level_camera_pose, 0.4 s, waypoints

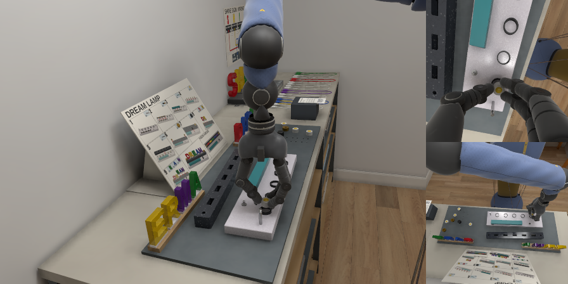R 87 456 707, 1 100 0, 98 -1 -20, 11, tips 0 -17 176, 15 15 177, -15 18 178. Base. Camera 1392, -3 39 92, 100 9 0
R522614427501600500598499480011t500500500i500500500m500500500 B500500500

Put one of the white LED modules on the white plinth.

R521617427501600497598499479000t500513495i500492497m500486495
